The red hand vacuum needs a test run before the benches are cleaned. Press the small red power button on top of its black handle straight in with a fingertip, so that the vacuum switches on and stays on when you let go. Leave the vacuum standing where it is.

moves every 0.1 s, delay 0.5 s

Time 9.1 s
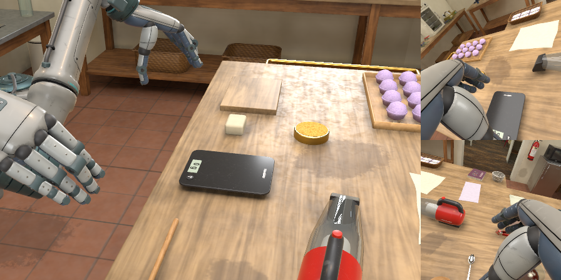C529 R455575365523591535589495455093t515490622i521603619m504605623r487605619l472601598e336545348 L483582464516598491413510452093t515510622i521397619m504395623r487394619l472398598e433594398

hold
Lt507496501i500497499m500499500
Lt534477501i501491496m500490498r500496499
Lt556447489i503477487m500481494r498486493l497496497
Lt552421470i505470479m500465482r497476485l494491493
Lt517412454i504473478m500469481r496470477l491485487
Lt486432460r497478480l491485485
Lt481465479i501497497m501491492r498493493l495494493
Lt488489494i499505505r499498498l498498498
Lt496507506i493527521m500517513r500506506l500502502
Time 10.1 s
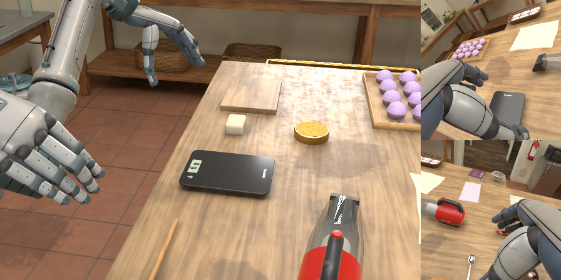C529 R455575366523591535589495455093t515490622i521603619m504605623r487605619l472601598e336545348 L482582465516598491413510452082t560479620i523381612m504382619r487386616l470396597e433594398

Lt491522512i491556527m499565521r502545521l501515511
Lt480535510i493575519m500596500r506589508l509556516
Lt468544499i497560506m502588472r508595477l516577496
Lt472535492i500533498m506550466l516566479
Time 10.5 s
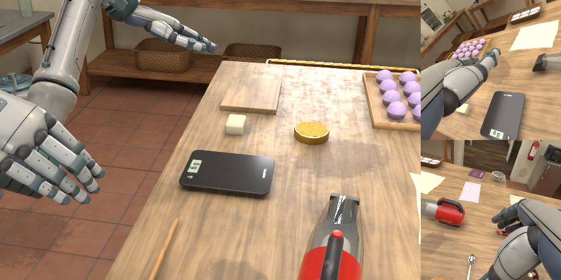C529 R455575366523591535589495455093t515490622i521603619m504605623r487605619l472601598e336545348 L483582465516598491413510452027t562400576i526362595m504355602r483362597l461382584e433594398

Lt482523493m503517479r503524473l514533474
Lt491511498i500504499m500505492
Lt497503499i501505499r500503493l502503493
L505501496500502500500t498501499i501505499l501502494
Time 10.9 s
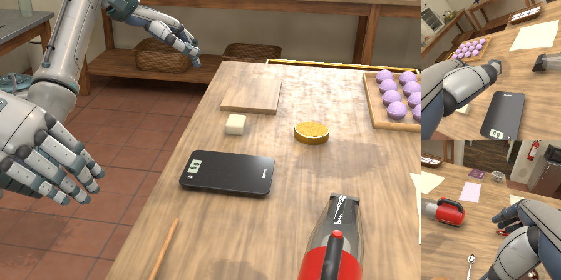C529 R456575366523591535589495455093t515490622i521603619m504605623r487605619l472601598e336545348 L482582465516598491413510452000t545425589i517425623m499433618r486425617l466416602e433594398

L512502488501504499500e499508499
L521504478502507497500e500518499
L530506471502510496500m500500499e503522500
L534507467502512496500e504524502
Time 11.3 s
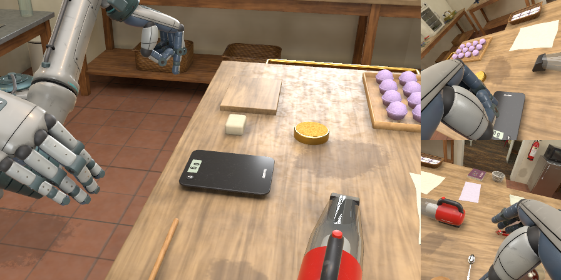C529 R455575366523591535589495455093t515490622i521603619m504605623r487605619l472601598e336545348 L482582464516598491413510452000t522454581i517446620m506463589r491467584l480466576e433594398

L535508466502512496500e502521502
L536509465501513496500e502521502
L535510465501513495500e500516502
L535510466502513495500e500514502
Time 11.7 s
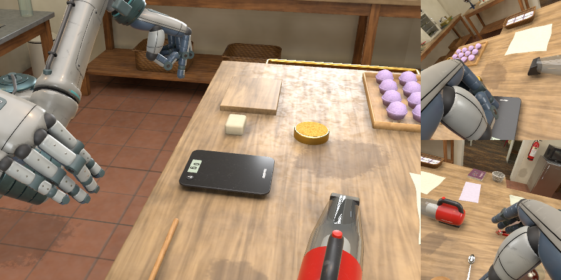C529 R455575366523591535589495455093t515490622i521603619m504605623r487605619l472601598e336545348 L489583458518598491409513460000t521455580i518450619m506464588r491469578l480468571e433600398

L535511466502512495500e503513504
L535512466501512495500e503513504
L534513467501513496500e500507501
L534514467502513495500e499502500
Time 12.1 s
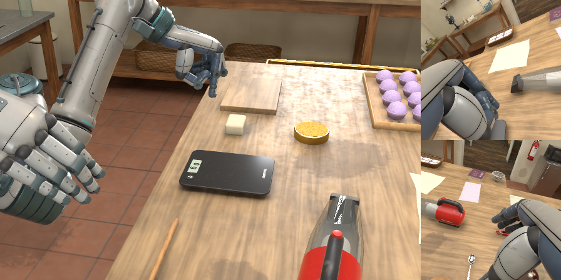C529 R455575366523591535589495455093t515490622i521603619m504605623r487605619l472601598e336545348 L505587442521597491404519478000t521455580i518450619m506463588r491469578l480468571e434609399

L534515466502512495500e501502501
L534517467502512495500e502501501
L533519468502512495500e501498500
L532522469502512495500e502500501
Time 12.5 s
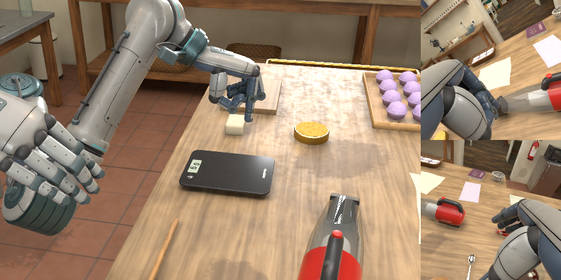C529 R456575365523591535589495455093t515490622i521603619m504605623r487605619l472601598e336545348 L520592427525596490403525498000t521455580i518450619m506463588r491469578l480468571e435613400

L530524470502512495500e504500502
L527526474501512495500e505502503
L522524479501510496500e504499502
L515521486501507497500e501497500
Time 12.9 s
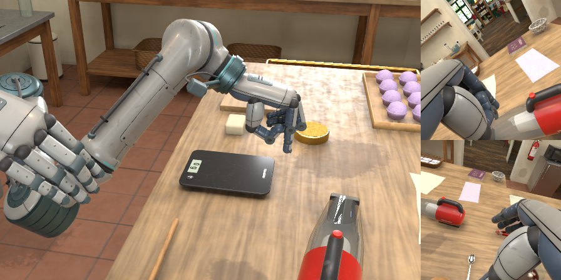C529 R455576365523591535589495455093t515490622i521603619m504605623r487605619l472601598e336545348 L535599412528595488406530517000t521455580i518450619m506463588r491469578l480468571e436613400

L509515491501505497500e500496499
L505508495500503498500e499498499
L502503498500501499500e500500500
Le500500500
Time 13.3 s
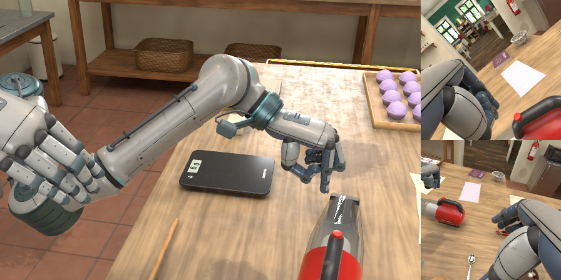C529 R456575365523591535589495455093t515490622i521603619m504605623r487605619l472601598e336545348 L547610400531594485413534534000t521455580i518450619m506463588r491469578l480468571e438613402

hold
hold
L501502504
L502507509e501497500
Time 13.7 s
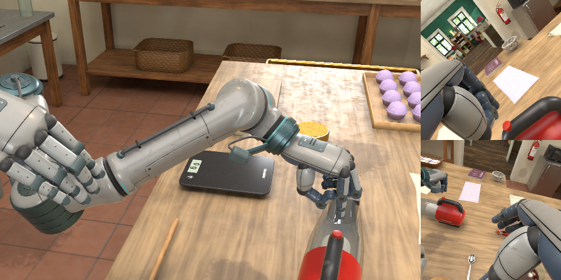C529 R455576365523591535589495455093t515490622i521603619m504605623r487605619l472601598e336545348 L551615396533593484416536540000t521455580i518450619m506463588r491469578l480468571e438612401

L502513510e499497499
L501517505e496500498
L500517501e496502498
L500514500e497503499
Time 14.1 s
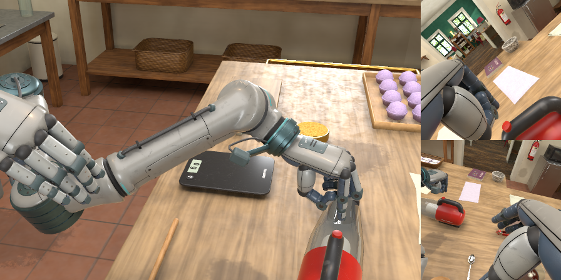C529 R455576365523591535589495455093t515490622i521603619m504605623r487605619l472601598e336545348 L551616397533593484416537540000t521455580i518450619m506463588r491469578l480468571e438612401

L500509500e498500499
L500508500
L500505500
L500504500
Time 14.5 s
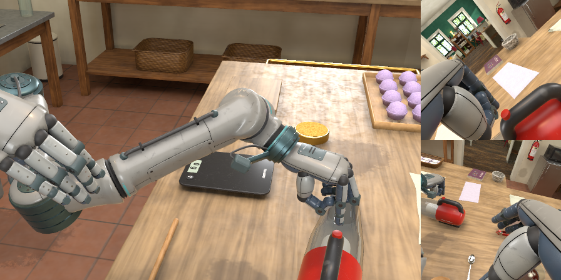C529 R456576366523591535589495455093t515490622i521603619m504605623r487605619l472601598e336545348 L552623399533593484416537540000t521455580i518450619m506463588r491469578l480468571e437611401

hold
hold
L501494500
L499483501
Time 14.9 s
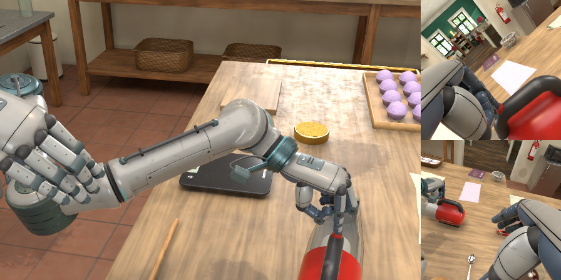C529 R455575366523591535589495455093t515490622i521603619m504605623r487605619l472601598e336545348 L552625399533593484416537540000t521455580i518450619m506463588r491469578l480468571e436612400

L494479503
L493487502
L496495501
hold
L501500500
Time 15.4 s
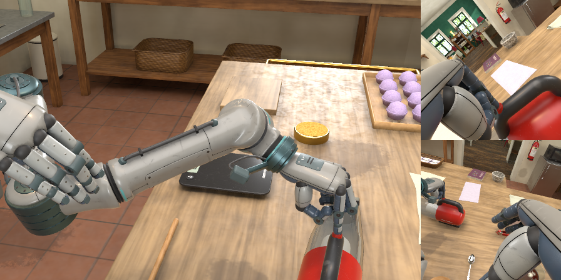C529 R456576366523591535589495455093t515490622i521603619m504605623r487605619l472601598e336545348 L552623400533593484416537540000t521455580i518450619m506463588r491469578l480468571e436609400

hold
hold
L500500500t499501507i499492502m500499503r500500501
Lt497510526i498475504m499490516r499496514l500499505
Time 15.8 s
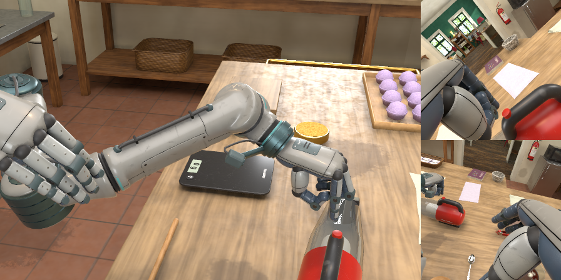C529 R455575365523591535589495455093t515490622i521603619m504605623r487605619l472601598e336545348 L550618400533593484416537540000t521455580i518450619m506463588r491469578l480468571e435608399

Lt495534540i501460502m498465532r497477535l497488523
Lt494551534i503461499m498443531r497444541l492461534
Lt497544518i505469496m499445519r498439529l491440524
Lm500464505r499448508l495444506
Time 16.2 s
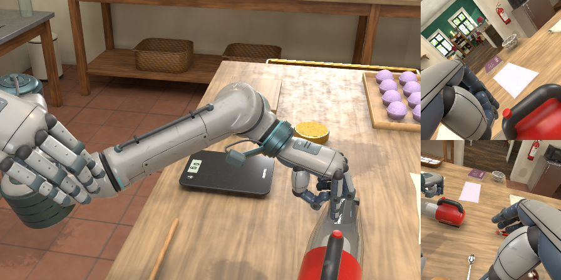C529 R455575366523591535589495455093t515490622i521603619m504605623r487605619l472601598e336545348 L550618400533593484416537540000t521455580i518450619m506463588r491469578l480468571e435607400

Lt500512499m500483499r500477498l498468496
Lm500493499r500487496l500485494
L500498501
L502486505r500496499
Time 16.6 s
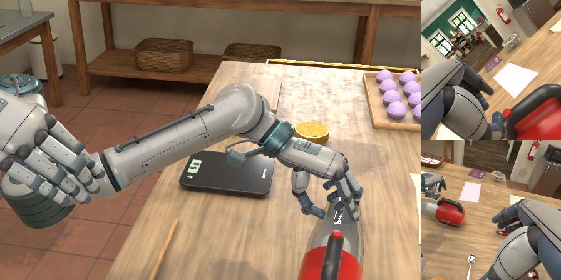C529 R456576366523591535589495455093t515490622i521603619m504605623r487605619l472601598e336545348 L550619400533593484416537540061t516491622i519408622m504422622r488435619l476446601e435607400

L503473511e510488504
L503464517
L503459523
L502461528e511462508
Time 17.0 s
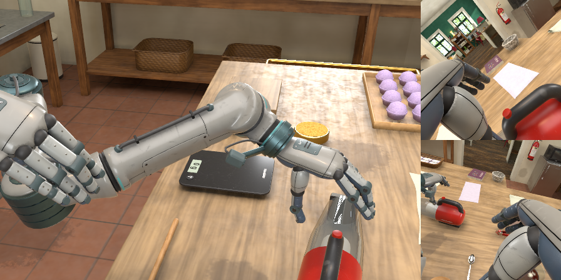C529 R455575365523591535589495455093t515490622i521603619m504605623r487605619l472601598e336545348 L550619400533593484416537540093t516509622i521397619m504396623r487398620l472402600e435607400

L500465532e507457509
L498472531e504463509
L497481525e502471508
L498491514e501484505
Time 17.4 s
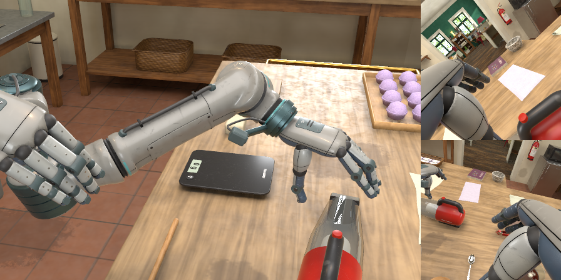C529 R456575365523591536589495455093t515490622i521603619m504605623r487605619l472601598e336545348 L551606406533593484416537540093t515510622i521397619m504395623r488394619l471399599e441599402

hold
hold
hold
hold
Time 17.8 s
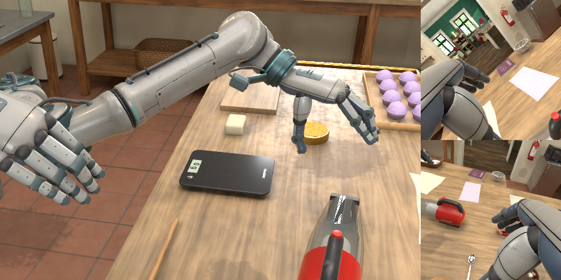C529 R455575366523591536589495455093t515490622i521603619m504605623r487605619l472601598e336545348 L551593418533593484416537540093t515510622i521397619m504395623r488394619l471399599e443586405

hold
hold
L500500500
hold
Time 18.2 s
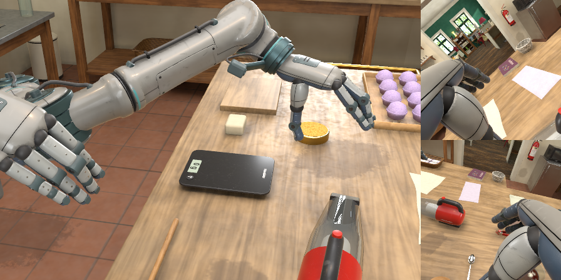C529 R456576365523591536589495455093t515490622i521603619m504605623r487605619l472601598e336545348 L551591421533593484416536540093t515510622i521397619m504395623r488394619l471399599e443582406

hold
hold
hold
hold
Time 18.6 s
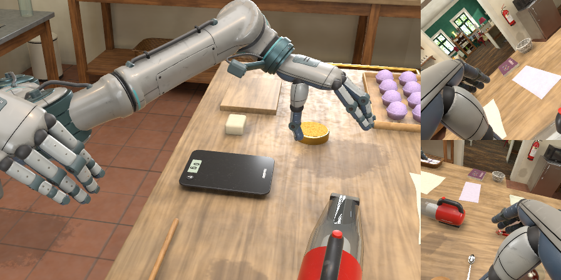C529 R455575366523591535589495455093t515490622i521603619m504605623r487605619l472601598e336545348 L551591422533593484416537540093t515510622i521397619m504395623r488394619l471399599e443582406

hold
hold
hold
hold
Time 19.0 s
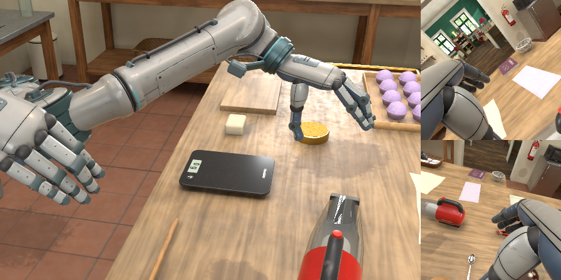C529 R455575366523591535589495455093t515490622i521603619m504605623r487605619l472601598e336545348 L551591422533593484416537540093t515510622i521397619m504395623r488394619l471399599e443582406

hold
hold
hold
hold
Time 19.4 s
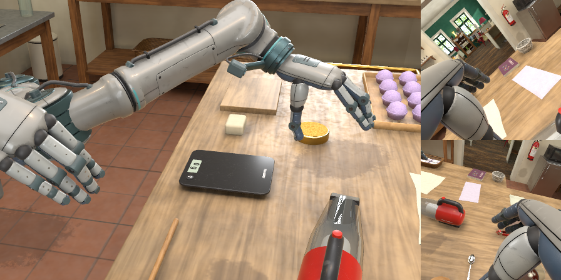C529 R455575366523591535589495455093t515490622i521603619m504605623r487605619l472601598e336545348 L551591422533593484416537540093t515510622i521397619m504395623r488394619l471399599e443582406

done
